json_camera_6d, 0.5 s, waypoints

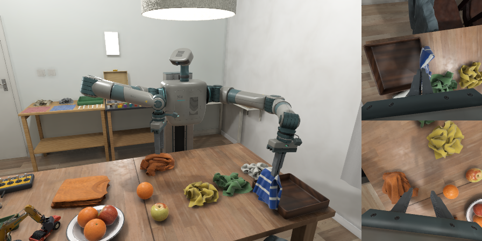R -114 154 1195, 0 95 32, -22 31 -93, 60. L 441 248 1037, -12 95 28, -95 -3 -32, 4. Base. Camera 712, 0 -95 -32
{"right": {"position": [-0.114, 0.154, 1.195], "rotation": [0.976, 0.072, -0.207, -0.220, 0.307, -0.926], "gripper": 0.060}, "left": {"position": [0.441, 0.248, 1.037], "rotation": [0.294, 0.300, -0.908, -0.948, -0.031, -0.317], "gripper": 0.004}, "base": [0.000, 0.000, 0.000]}

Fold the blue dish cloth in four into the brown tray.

{"right": {"position": [-0.114, 0.154, 1.195], "rotation": [0.976, 0.073, -0.207, -0.219, 0.306, -0.926], "gripper": 0.060}, "left": {"position": [0.486, 0.259, 1.057], "rotation": [0.294, 0.297, -0.908, -0.926, -0.144, -0.348], "gripper": 0.006}, "base": [0.000, 0.000, 0.000]}
